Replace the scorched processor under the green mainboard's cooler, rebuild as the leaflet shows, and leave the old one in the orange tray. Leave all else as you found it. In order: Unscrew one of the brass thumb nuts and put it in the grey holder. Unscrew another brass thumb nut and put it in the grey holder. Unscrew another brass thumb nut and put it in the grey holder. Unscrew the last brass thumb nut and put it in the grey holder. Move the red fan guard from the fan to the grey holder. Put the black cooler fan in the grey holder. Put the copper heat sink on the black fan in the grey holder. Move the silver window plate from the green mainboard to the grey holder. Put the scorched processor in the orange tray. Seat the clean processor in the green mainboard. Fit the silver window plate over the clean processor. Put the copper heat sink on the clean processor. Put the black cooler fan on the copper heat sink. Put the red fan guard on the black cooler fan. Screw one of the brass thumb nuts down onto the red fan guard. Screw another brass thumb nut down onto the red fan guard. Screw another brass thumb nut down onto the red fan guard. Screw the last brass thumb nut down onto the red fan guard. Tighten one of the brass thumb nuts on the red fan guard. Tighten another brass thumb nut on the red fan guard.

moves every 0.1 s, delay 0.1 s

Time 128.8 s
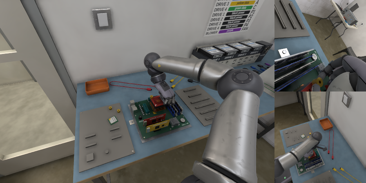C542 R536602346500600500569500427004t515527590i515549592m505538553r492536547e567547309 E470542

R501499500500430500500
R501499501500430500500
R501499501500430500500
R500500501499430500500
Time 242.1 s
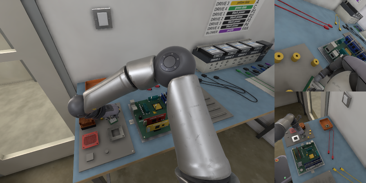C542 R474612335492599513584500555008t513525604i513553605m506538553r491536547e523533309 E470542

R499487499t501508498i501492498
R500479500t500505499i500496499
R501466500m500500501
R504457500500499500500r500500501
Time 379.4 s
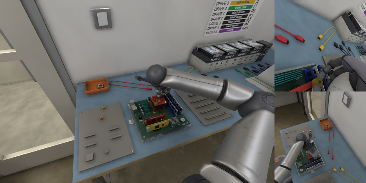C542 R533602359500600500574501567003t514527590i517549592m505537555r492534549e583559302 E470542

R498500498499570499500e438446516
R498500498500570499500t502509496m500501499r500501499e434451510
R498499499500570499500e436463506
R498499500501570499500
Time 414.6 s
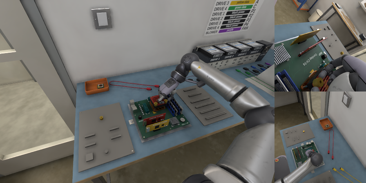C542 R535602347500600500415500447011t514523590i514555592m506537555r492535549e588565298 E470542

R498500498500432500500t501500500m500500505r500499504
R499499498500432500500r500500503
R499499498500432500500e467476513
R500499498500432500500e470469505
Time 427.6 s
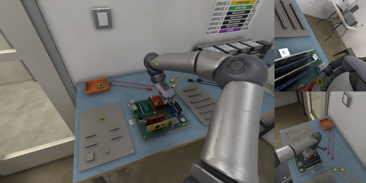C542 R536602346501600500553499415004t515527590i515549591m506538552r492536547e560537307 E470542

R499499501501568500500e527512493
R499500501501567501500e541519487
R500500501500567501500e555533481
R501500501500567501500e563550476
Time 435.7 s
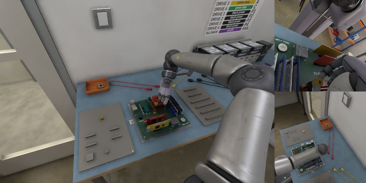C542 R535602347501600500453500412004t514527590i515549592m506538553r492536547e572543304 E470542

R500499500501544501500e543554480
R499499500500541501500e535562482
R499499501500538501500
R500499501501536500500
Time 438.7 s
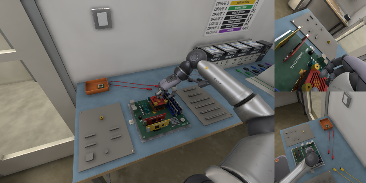C542 R534595348500600500402500481013t514521590i514558591m506537562r492534555e592573294 E470542

R497499499500480500500
R496499499500474500500
R495498499500465499500
R493498499500453499500
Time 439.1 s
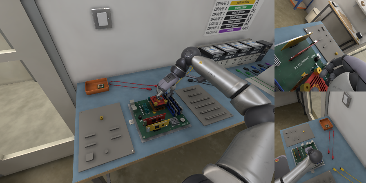C542 R533595347500600500411500454013t514521590i514558591m506537562r492534555e588566297 E470542

R492498498500443500500
R491498498500437500500
R490497498500435500500
R490497498500436500500e457469516
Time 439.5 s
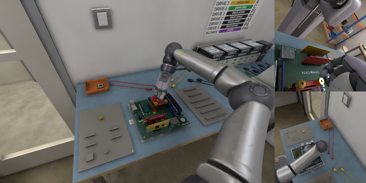C542 R531595347501600500462501408013t514521590i514558591m506537562r492534555e577555306 E470542

R491497498499437500500e457461507
R492497498499437500500e461460500
R492497497500436500500e467463494
R491497497500435500500e470462487
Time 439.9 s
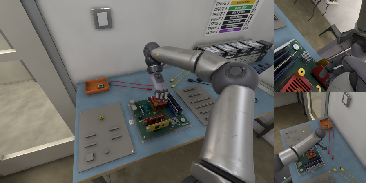C542 R528594347500600500538500408013t514521590i514558591m506537562r492534555e562543310 E470542

R490497497500435500500e473459480
R486497497500435500500e481465479
R479497495499435500500
R465499493499435500500
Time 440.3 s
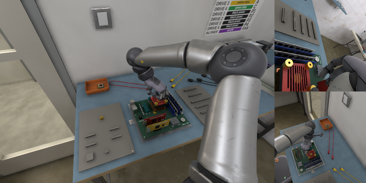C542 R524593346500600500593500463013t514521590i514558591m506537562r492534555e552529304 E470542

R450500491500435500500
R440501490500435500500
R436501489500435500500e492498500
R437501488500435500500e496501502
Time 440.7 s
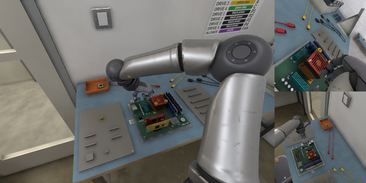C542 R507594343501600500591499542013t514521590i514558591m506537562r492534555e549525301 E470542

R437501489500435501500
R437501489500435501500
R437501489499435501500
R440502489499435501500
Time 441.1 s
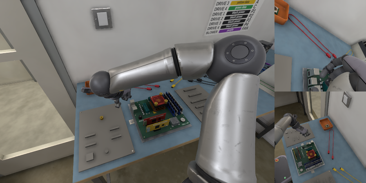C542 R484594340501600500532499595013t514521590i514558591m506537562r492534555e547525302 E470542

R446505490499437501500
R456516492500450501500e498513512
R466527495500467502500e488512512
R478533497500484501500e485510511
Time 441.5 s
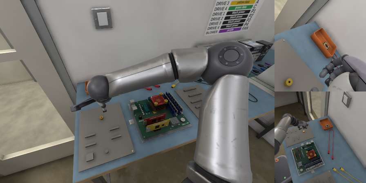C542 R466598336502600500463500593013t514521590i514558591m506537562r492534555e547530306 E470542

R489530498
R497519499
R500509499
hold
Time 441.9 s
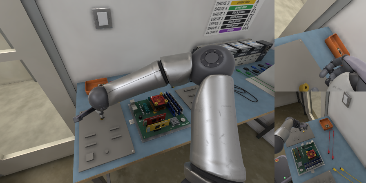C542 R462607336501600500454500589013t514521590i514558591m506537562r492534555e542532309 E470542

hold
hold
R500505499
R500512498
R500517498
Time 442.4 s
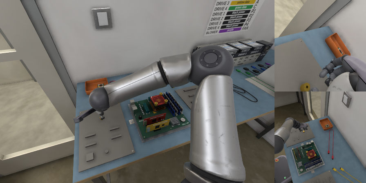C542 R462608336501600500455500589013t514521590i514558591m506537562r492534555e542533310 E470542

R500518498499500501500
R500517499
R500514499
R500509499
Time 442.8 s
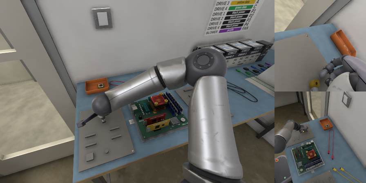C542 R463615335500600499455501589013t514521590i514558591m506537562r492534555e541535311 E470542

hold
hold
hold
Rt500504500i500496500
Rt500505500
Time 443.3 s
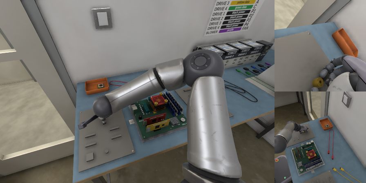C542 R463617335500600499455501589013t514521590i514558591m506537562r492534555e540536312 E470542

Ri500496500
Ri500496501
Ri500496501
Rt500501500i500495500
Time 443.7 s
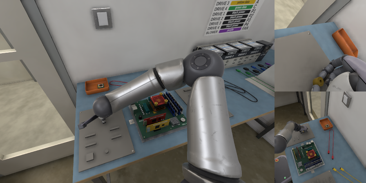C542 R463617335500600499455501589006t514526591i515552592m506537562r492534555e540536312 E470542

Rt500502500
Rt500500499i500498499
Rt501502498i501497498m500500498r500500498
Rm500500497
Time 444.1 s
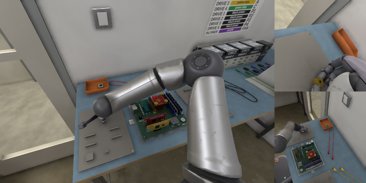C542 R463617335500600499455501589005t514526591i515550592m506537562r492534555e540536312 E470542

Rt501505498i501496498r500500497
Rt500504499m500500497
Rr500500498
Rm500500497r500500498
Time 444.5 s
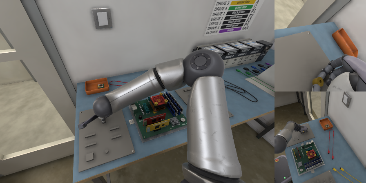C542 R463617335500600499455501589004t515527590i516549591m506537558r492534552e540536312 E470542

Rr500500498
hold
R499499499m500500498r500501498
R499495499
R499488499
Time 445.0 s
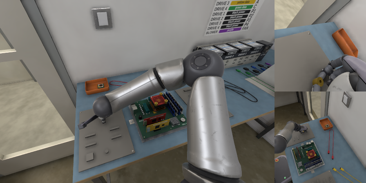C542 R463617335500600499455501589004t515527590i516549591m506537555r492535549e540536312 E470542

R499476500
R500465500
R505455501
R512450503
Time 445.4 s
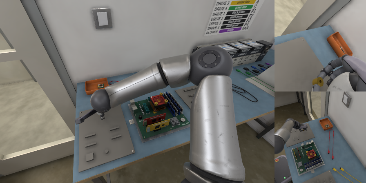C542 R463608336500600499455500589004t515527590i516549591m506537554r492535549e542533310 E470542

R527458508501498499500
R541471514500496499500
R552486518500495499500
R556494519500496500500
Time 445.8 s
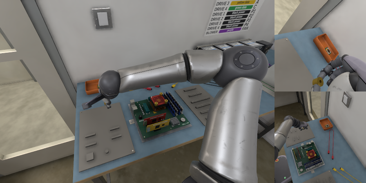C542 R473594339500600500452500588004t515527590i516549591m506537554r492535549e555531305 E470542

R558499519500496500500
R557500519500496500500e555548490
R556500519500495499500e550559491
R556500519500496499500e543563489
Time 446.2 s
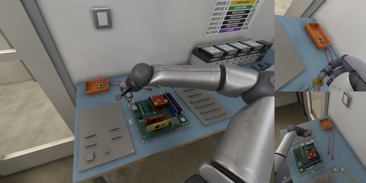C542 R494594346499600500447500585004t514527590i516549591m506537554r492535549e575543302 E470542

R555500519500496499500e533559487
R552500518500497499500
R543502515500497499500
R532505511
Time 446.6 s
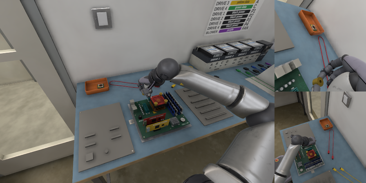C542 R513594353500600500443500582004t514527590i516549591m506537554r492535549e588565297 E470542

R519511506
R509514503500499499500
R503512501
hold
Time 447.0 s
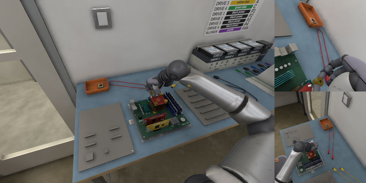C542 R520598356500600499442501581004t514527590i516549591m506537554r492535549e592573294 E470542

hold
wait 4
R499502499
R499504499
R499505499
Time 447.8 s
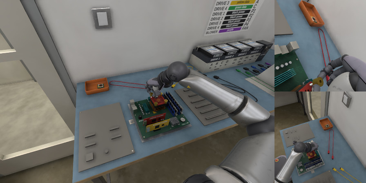C542 R520599356501600500442501581004t514527590i516549591m506537554r492535549e592573294 E470542

R499505500
hold
hold
hold
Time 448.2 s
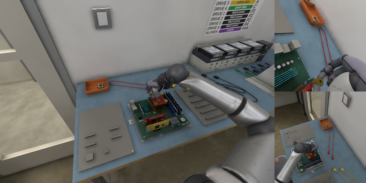C542 R520601356501600500442501581004t514527590i516549591m506537554r492535549e592574294 E470542

hold
R500501499t502506497i501494497
R500502499t502509496i502491496r500501499
R499502499i501491496m500501499
R499501499500502501500t501510496r500501499
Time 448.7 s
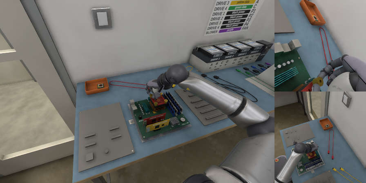C542 R520601356501600500442501581003t515527590i516549592m506537554r492535549e592574293 E470542

R499500499501509501500i501490495
R499500499500518500500m500500499r500500499
R500500499500530499500
R499500498500541499500
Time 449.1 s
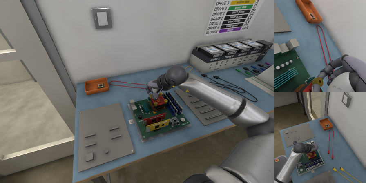C542 R520601356500600500450500586004t515527590i516549592m506538553r492536548e592575293 E470542

R499501498500553500500
R499501498500562500500
R499500498500567500500
R499500498500568500500e454451528
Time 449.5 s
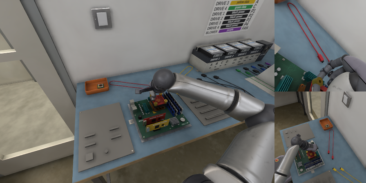C542 R521602355500600499507501600004t515527590i516549592m506538553r492536547e587564298 E470542

R499500498500568499500
R498501498500568499500e444462523
R498501498500568499500e439459515
R498501499500568499500e437458507
